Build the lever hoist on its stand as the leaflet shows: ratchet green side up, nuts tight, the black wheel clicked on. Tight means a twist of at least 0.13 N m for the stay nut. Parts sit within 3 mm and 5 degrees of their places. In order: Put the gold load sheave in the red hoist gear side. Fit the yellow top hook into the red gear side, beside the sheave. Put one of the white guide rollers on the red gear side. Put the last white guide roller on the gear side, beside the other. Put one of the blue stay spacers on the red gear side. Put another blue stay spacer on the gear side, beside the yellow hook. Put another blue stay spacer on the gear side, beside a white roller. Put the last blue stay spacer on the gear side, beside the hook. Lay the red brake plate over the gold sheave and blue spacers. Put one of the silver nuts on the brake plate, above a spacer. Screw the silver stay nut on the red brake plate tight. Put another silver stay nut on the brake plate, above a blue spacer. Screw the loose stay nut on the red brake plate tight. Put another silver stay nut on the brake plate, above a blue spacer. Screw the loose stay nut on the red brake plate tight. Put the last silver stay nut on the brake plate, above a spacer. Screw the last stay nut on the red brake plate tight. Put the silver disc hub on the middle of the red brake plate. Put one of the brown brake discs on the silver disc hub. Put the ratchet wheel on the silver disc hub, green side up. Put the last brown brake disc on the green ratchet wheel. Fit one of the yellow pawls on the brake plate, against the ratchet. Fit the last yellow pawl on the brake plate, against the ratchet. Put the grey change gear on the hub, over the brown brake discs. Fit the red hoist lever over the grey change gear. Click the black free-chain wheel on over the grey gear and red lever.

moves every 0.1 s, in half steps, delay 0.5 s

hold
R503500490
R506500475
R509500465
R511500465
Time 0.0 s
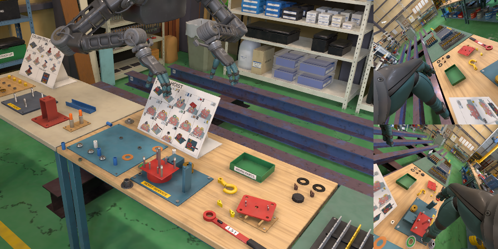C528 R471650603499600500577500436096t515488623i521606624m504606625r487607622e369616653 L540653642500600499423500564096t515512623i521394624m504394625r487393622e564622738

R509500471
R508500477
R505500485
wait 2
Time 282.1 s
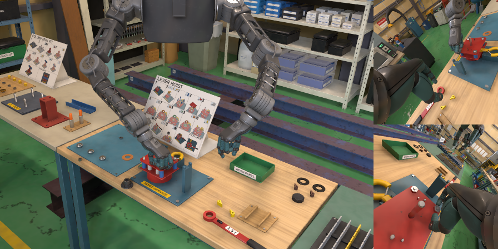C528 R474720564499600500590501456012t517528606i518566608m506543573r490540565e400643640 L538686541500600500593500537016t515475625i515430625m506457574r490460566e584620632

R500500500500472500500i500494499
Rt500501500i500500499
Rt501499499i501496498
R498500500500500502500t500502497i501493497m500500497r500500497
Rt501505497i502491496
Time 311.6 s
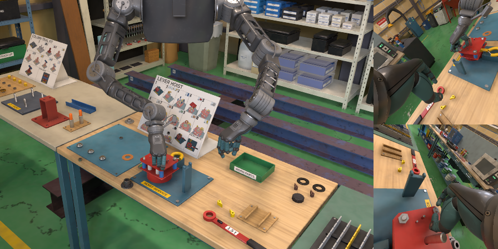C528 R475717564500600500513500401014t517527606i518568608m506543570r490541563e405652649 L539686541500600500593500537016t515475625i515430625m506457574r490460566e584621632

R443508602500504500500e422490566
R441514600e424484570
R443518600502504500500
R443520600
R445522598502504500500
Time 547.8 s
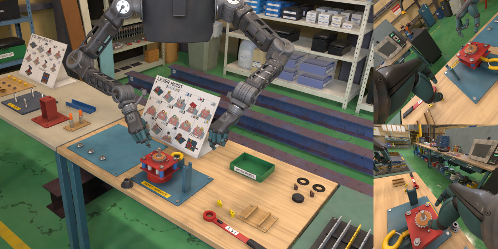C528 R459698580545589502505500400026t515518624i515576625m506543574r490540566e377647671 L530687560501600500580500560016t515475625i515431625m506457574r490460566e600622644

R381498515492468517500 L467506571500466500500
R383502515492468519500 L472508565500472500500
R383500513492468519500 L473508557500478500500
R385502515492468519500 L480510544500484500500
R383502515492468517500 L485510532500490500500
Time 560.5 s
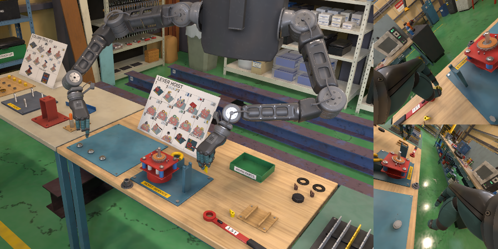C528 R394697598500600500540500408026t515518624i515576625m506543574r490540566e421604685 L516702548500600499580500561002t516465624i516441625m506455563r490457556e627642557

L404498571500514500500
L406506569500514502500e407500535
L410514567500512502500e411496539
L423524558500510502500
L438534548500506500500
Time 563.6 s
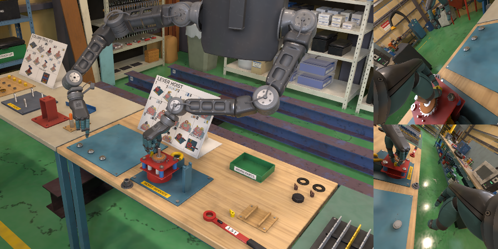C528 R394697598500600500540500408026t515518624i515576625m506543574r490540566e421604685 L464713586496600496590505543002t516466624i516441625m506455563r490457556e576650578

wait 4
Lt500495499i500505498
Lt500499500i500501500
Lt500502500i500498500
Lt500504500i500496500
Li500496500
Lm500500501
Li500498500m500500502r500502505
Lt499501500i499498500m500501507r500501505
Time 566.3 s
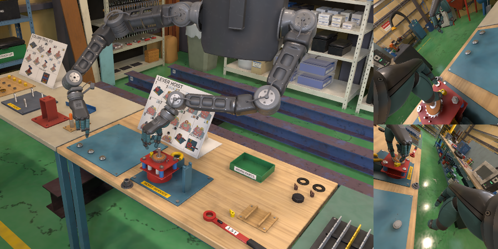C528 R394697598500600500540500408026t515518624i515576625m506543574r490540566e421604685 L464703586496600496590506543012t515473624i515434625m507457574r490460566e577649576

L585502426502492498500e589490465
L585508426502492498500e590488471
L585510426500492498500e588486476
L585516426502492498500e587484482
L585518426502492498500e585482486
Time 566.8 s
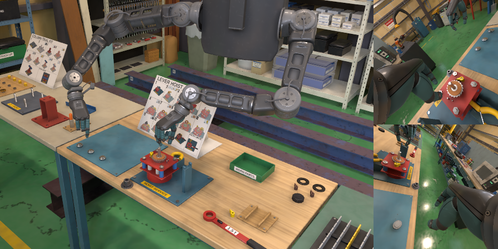C528 R394697598500600500540500408026t515518624i515576625m506543574r490540566e421604685 L481694572496600497588505547012t515473624i515434625m507457574r490460566e591645562

L586522428502492498500e581480490
L584524428502492500500e578480495
L584530428502490500500e572480499
L584534430502490498500e566480502
L582542432500492498500e559482504
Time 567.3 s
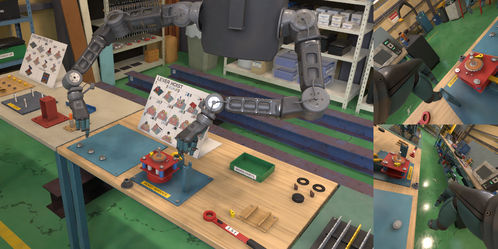C528 R394697598500600500540500408026t515518624i515576625m506543574r490540566e421604685 L503696554498600498585503553012t515473624i515434625m507457574r490460566e614642556

L578546432500492498500e551484505
L572556437502492500500
L565562444502494500500
L552566455500496500500
L539566468500496498500
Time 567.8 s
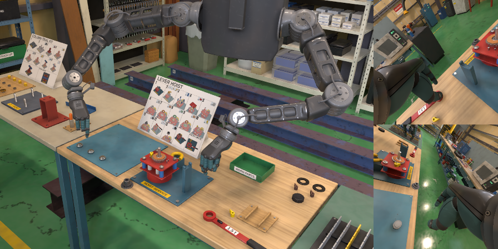C528 R394697598500600500540500408026t515518624i515576625m506543574r490540566e421604685 L524703536499600499581501559012t515473624i515434625m507457574r490460566e633637555

L524560480
L513554489500498500500
L508542495500498500500
L502530498
L500516498
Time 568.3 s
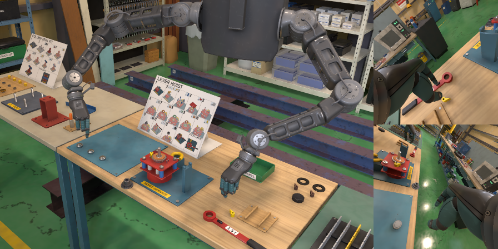C528 R394697598500600500540500408026t515518624i515576625m506543574r490540566e421604685 L540718522499600500578501563012t515473624i515434625m507457574r490460566e642635557

hold
hold
hold
hold
L502514498
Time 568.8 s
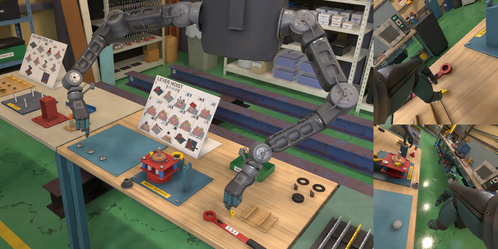C528 R394697598500600500540500408026t515518624i515576625m506543574r490540566e421604685 L543729520500600500576500564012t515473624i515434625m507457574r490460566e640639559

L504526496
L504532498
L502528498e486508503
L502524498e488506501
L500516500e492504501
Le496504502
L500502500
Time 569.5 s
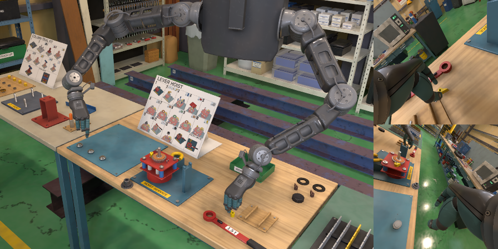C528 R394697598500600500540500408026t515518624i515576625m506543574r490540566e421604685 L543732519500600500576500564012t515473624i515434625m507457574r490460566e638641560

hold
Lt500495500i500505500
hold
Li500505500
Lt500496500i500505500
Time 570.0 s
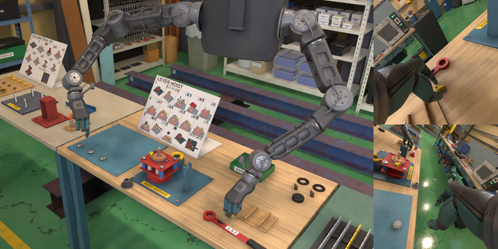C528 R394697598500600500540500408026t515518624i515576625m506543574r490540566e421604685 L544737519500600500576500564012t515473624i515434625m507457574r490460566e636642560

Li501505500
Lt500496500i501506500
Li501504498
Lt501493498i501508497m500500498r500500498
Lt501490496i501509496m500500497r500500497
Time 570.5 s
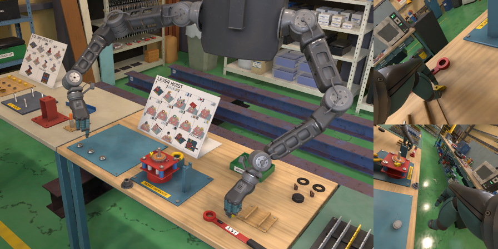C528 R394697598500600500540500408026t515518624i515576625m506543574r490540566e421604685 L544737519500600500576500564005t515468624i515438626m507457574r490460566e636642561

Lm500500497r500500497
Lt501489497i502510497m500500497r500500497
Lm500500497r500500497
Lm500500497r500500497
hold
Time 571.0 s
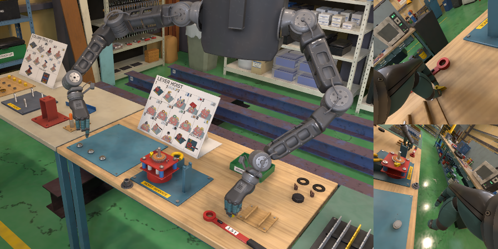C528 R394697598500600500540500408026t515518624i515576625m506543574r490540566e421604685 L544737519500600500576500564003t515467625i516442625m507457573r490460565e636642561

Li501511497m500500497r500499497
hold
Lt502490497m500500497r500499498
hold
Lm500499498r500499499
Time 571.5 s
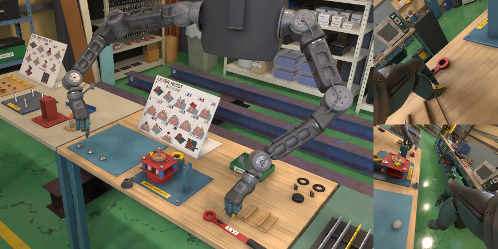C528 R394697598500600500540500408026t515518624i515576625m506543574r490540566e421604685 L544737519500600500576500564002t515466624i516442626m507456568r490459560e636642561

hold
L500490500
L500472502
L494444505
L485422511500504500500
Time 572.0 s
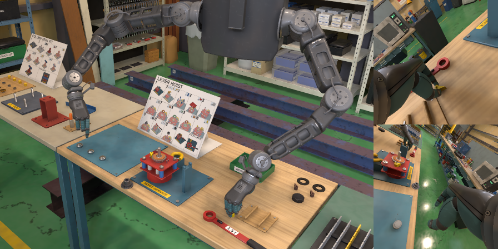C528 R394697598500600500540500408026t515518624i515576625m506543574r490540566e421604685 L544737519500600500576500564002t515466624i516442626m507456565r490458557e636642561

L472410521500506500500e518466478
L459408534500510500500
L444416548500510500500
L435426556500512500500
L426438563500512500500
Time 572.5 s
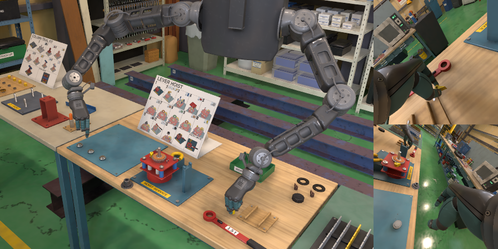C528 R394697598500600500540500408026t515518624i515576625m506543574r490540566e421604685 L543732520500600500576500564002t515466624i516442626m507455563r490457556e638640560

L422446566500512500500
L418456568502512500500e441510488
L416464570502514500500e433510488
L416472572500514500500e427512493
L415476574500512500500e424516501
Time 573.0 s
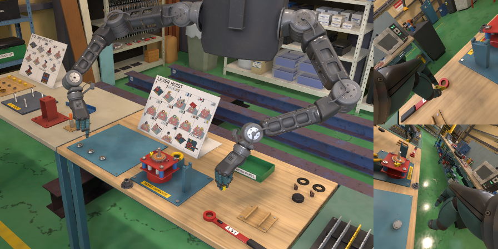C528 R394697598500600500540500408026t515518624i515576625m506543574r490540566e421604685 L533711529500600500581500559002t515466624i516442626m507455563r490457556e639635556

L415482574500512500500e418516506
L413488575500512500500e415516512
L415494574500512500500e413516516
L416502572500510500500e416516522
L426510565500508500500e422514528
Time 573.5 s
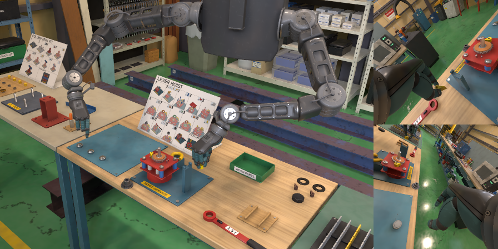C528 R394697598500600500540500408026t515518624i515576625m506543574r490540566e421604685 L512700546500600500587500549002t515466624i516442626m507455563r490457556e624638553

L437520556500506502500e435514530
L455532538500504502500
L478544520
L493542507500502500500
L500534502
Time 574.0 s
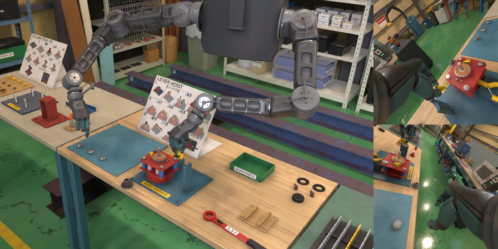C528 R394697598500600500540500408026t515518624i515576625m506543574r490540566e421604685 L491697564500600500592500540002t515466624i516442626m507455563r490457556e603642556

L500520500
hold
hold
hold
hold
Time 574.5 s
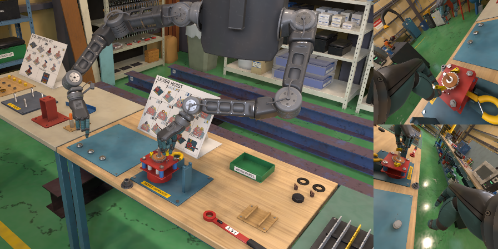C528 R394697598500600500540500408026t515518624i515576625m506543574r490540566e421604685 L481706573500600500593500537002t515466624i516442626m507455563r490457556e592645562

hold
L500502500500498502500
L500504500498494504500
L502508500499490506500
L502508500499488508500
L500508498501490506500
L500510500
L498510500
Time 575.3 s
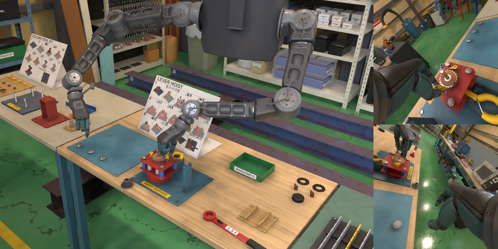C528 R394697598500600500540500408026t515518624i515576625m506543574r490540566e421604685 L481708573499600500593500537002t515466624i516442626m507455563r490457556e592646563

L500512500
L500512500
L500514500
L500512500
L500512500
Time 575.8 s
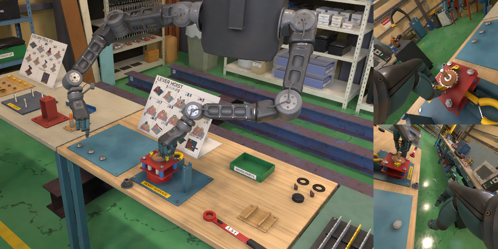C528 R394697598500600500540500408026t515518624i515576625m506543574r490540566e421604685 L481710572495600500590505544002t515466624i516442626m507455563r490457556e594649566

L500510500
hold
hold
Lt501492498i501508497
Lt500497499i500503499
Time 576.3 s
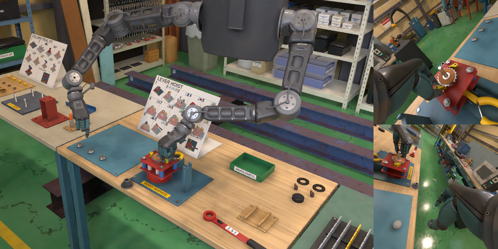C528 R394697598500600500540500408026t515518624i515576625m506543574r490540566e421604685 L481714572495600500590505544002t515466624i516442626m507455563r490457556e594650567

L502502500t500501500i500499500
Lt500503500i500497500
Lt500505500i499495500
Lt500507500i499492499m500500502r500501504
Lt500505500i499495500m500501507r500502506
Li500498500m500500505r500502507
Lt500502500m500500503r500501505
Lm499500502r500500503
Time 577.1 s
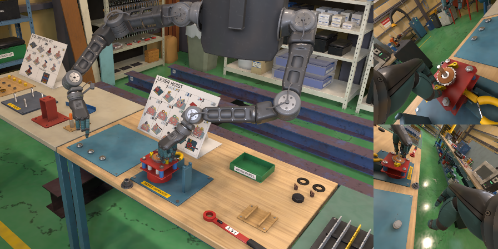C528 R394697598500600500540500408026t515518624i515576625m506543574r490540566e421604685 L481715572495600500590505544005t515468624i516440626m507455563r490457556e594650567

Lr500500502
Lm500500502
Lt501500500m500500502
Lm500500502
Ri500501501 Lm500500502
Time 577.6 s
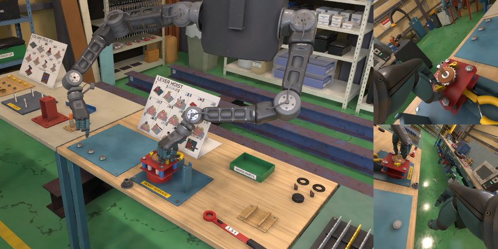C528 R394697598500600500540500408026t515518624i515576625m506543574r490540566e421604685 L481715572495600500590505544014t515473624i515434626m507456569r490460564e594650567

Rt500493501i501509502m499501511 Lt500499500m500500502
Rt500482502i504516502m498510532 Lm500500502
Rt500476500i505524499m499539546
Rt500478497i506520497m501559536
Ri505512497m502543516
Rm502524501
Rm500510500
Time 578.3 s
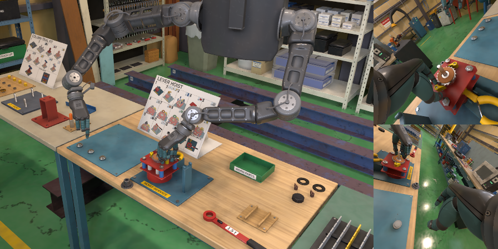C528 R394697598500600500540500408034t515514625i516582627m506543582r490540566e421604685 L481715572495600500590505544013t515474624i515434626m506456573r490460566e594650567

Rm500507500
hold
hold
R521506486500502500500t500517502i500484502m500488500 L502476500
R541512468500506500500 L510450495500502500500
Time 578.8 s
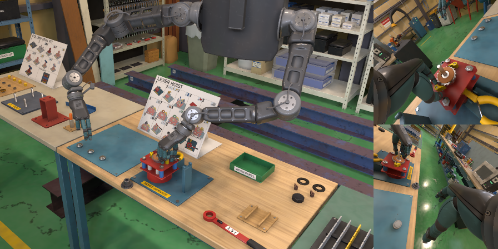C528 R394697598500600500540500408096t515488623i524605624m506601625r490540566e421604685 L481715572495600500590505544013t515473624i515434626m506456574r490460566e594650567

R566522450500512500500t500514501i500487501m500489500 L534432481498508500500t500499500
R577526440500516500500t500510500i500491500m500488500 L561434468500514498500
R588534437500520500500t500511500i500491500m500488500 L583442460500520496500e580456438
R590536435500522500500t500512500i500491500m500488500 L590450455500522496500e591446439
R588538435500524500500t500510500i500490500m500488500 L596456453500526496500
R588540435498524500500t500499499i500500499m500499499 L598462452502526496500
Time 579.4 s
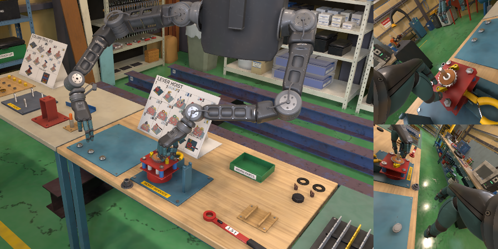C528 R397698596500600500538500408079t515501625i524592626m506597625r490540566e421605685 L481710572495600500590505544013t515473624i515434626m506456574r490460566e595649566

R584546438498524500500t501507499i500496499m500495499r500500499 L600466452502526496500
R579548442500522500500t500503500i500495500m500495500r500500501 L598470452502524496500
R566550450500518500500i500495500m500496500r500500501 L590474455502522496500
R551552461500514500500i500499500 L579478460502518498500
R534550473500512500500t500509498i500496499m500496499r500500498 L565482468502514498500
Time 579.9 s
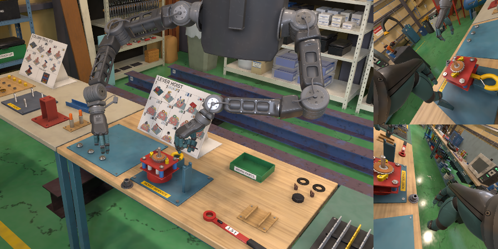C528 R418707580500600501522501402046t515517625i524578626m506579626r490540566e422614680 L501696563497600499596504528012t516472624i515434626m506456574r490460566e615639553

R523546484t500500499i500499500m500501500r500500499 L556488473500510498500e548460499
R511536493500504502500t500504499i500497500m500498500r500500499 L540490480
R504526498t500496501i500501500m500500501r500500501 L529494485500504500500
R500514500498502500500 L515498493
hold
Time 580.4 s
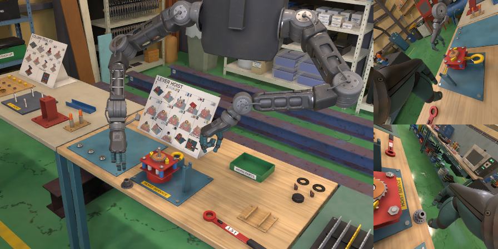C528 R436719567500600500505500400038t515521625i524573625m506574625r490540567e429630671 L524688552499600499600501508012t516472624i515434626m506456574r490460566e638624548

R498500500500500500500
hold
hold
hold
R498514504
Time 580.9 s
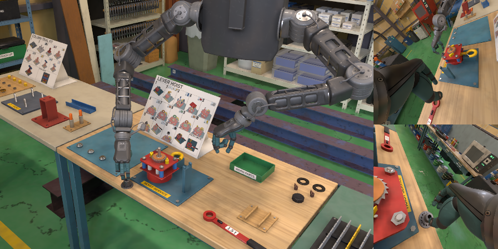C528 R440727565500600500501500400034t515523624i524571625m506572625r490540566e433637668 L534686547499600499600501503012t516472624i515434626m506456574r490460566e646617548

R498528504
R499536506
R500530502
R498522500
R500516500
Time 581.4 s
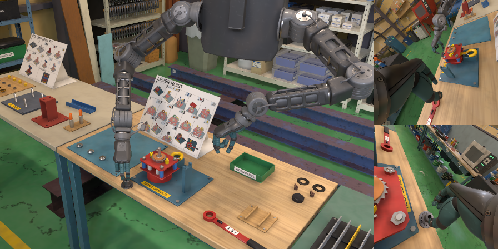C528 R439727565500600500501500400035t515522624i524572625m506572626r490540566e433637668 L534686547500600499600500503012t516472624i515434626m506456574r490460566e646617548

hold
hold
hold
Rt500505500i500496500m500495500
hold
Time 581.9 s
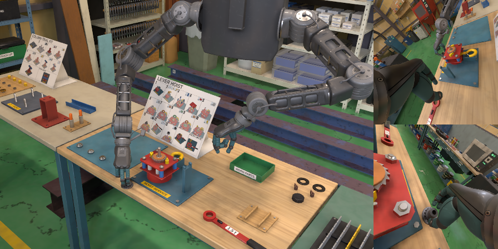C528 R439734566500600500501500400035t515522624i524572625m506572626r490540566e435640667 L534686547500600499600500503012t516472624i515434626m506456574r490460566e646617548

Rt500505500i500496500m500494500
Rt500504500i500496500m500494500
Rt500504500i500496500m500494500
Rt500501500i500496500m500494500
Rt500499500i500496500m500499499
R500502500i500496500
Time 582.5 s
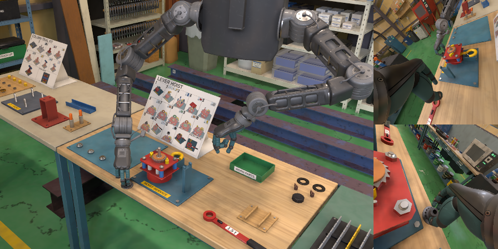C528 R439735566500600500501500400027t515526624i524568625m506567626r490540566e435640667 L534686547500600499600500503012t516472624i515434626m506456574r490460566e646617548

Ri500496500
Rt500506499i500499500m500496499
Rt501513497i499497499m500494498r500500497
Rt501517496i499495498m500492498
Rt501515496i499494498r500500497
Rt501515496m499492497r500500497
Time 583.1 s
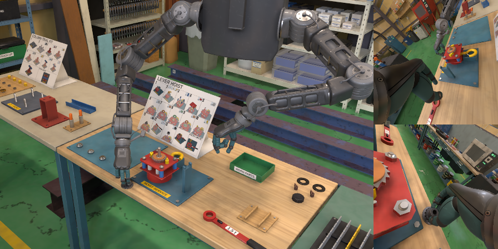C528 R439735566500600500501500400021t515526625i524562625m506563625r490540566e436640667 L534686547500600499600500503012t516472624i515434626m506456574r490460566e646617548

hold
Rr500500497
hold
Rr500501497
hold
hold
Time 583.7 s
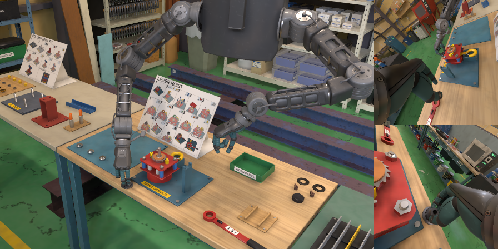C528 R439735566500600500501500400018t516529624i524561625m506562626r490540562e436640667 L534686547500600499600500503012t516472624i515434626m506456574r490460566e646617548

R500480500r500501498
R500458500500502500500
R504428502500506500500i499493498m500491497r500501499
R513412505500512500500t500514496i499494498m500492497r500501499
R531402513500520500500t500516495i498493498m500491496
R548404520500530500500t500519494i498492497m500490495
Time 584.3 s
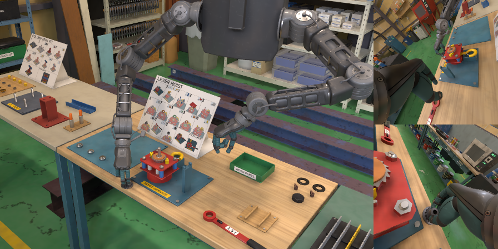C528 R439735566500600500501500400018t516529624i524561625m506561625r490541558e436640667 L534686547500600499600500503012t516472624i515434626m506456574r490460566e646617548

R563412526500536500500t501520493i498491497m500489495
R571420527500538500500e513506531
R575428531500538500500
R575436531500536500500t501520494i499492497
R573450529502530498500 L500500500
